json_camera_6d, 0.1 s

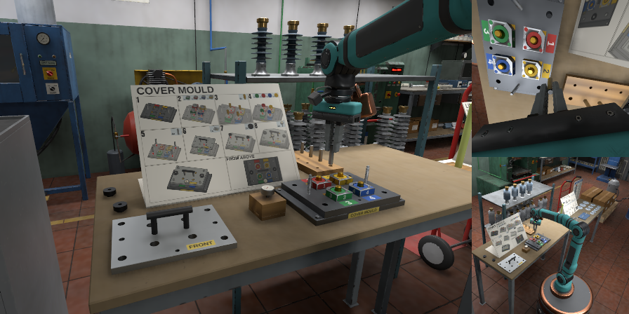R 257 -27 784, -1 95 30, -72 -21 66, 11. Base. Camera 315, 1 -95 -30
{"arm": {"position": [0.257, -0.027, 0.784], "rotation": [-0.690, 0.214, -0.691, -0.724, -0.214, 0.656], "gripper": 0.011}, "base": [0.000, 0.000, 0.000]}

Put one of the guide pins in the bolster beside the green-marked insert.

{"arm": {"position": [0.237, -0.012, 0.727], "rotation": [-0.624, 0.225, -0.748, -0.781, -0.199, 0.592], "gripper": 0.000}, "base": [0.000, 0.000, 0.000]}
